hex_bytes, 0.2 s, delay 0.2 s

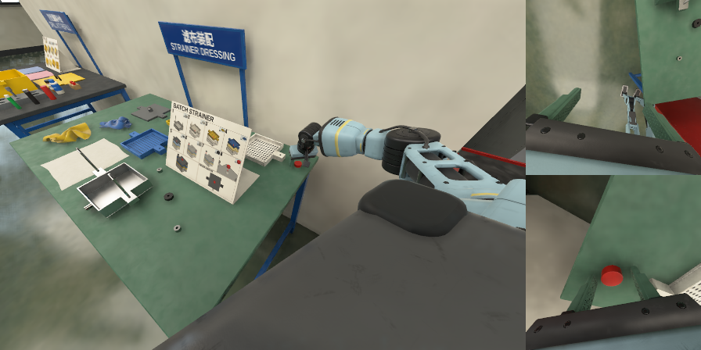R 168 564 628, -5 95 30, -99 0 -17, 60. L -509 205 10, 0 100 0, 85 0 52, 110. Base. Head -32 46. Camera 581, 0 72 70, 100 0 0

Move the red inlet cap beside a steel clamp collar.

800800800800800800904800800800800800800000800800800800800
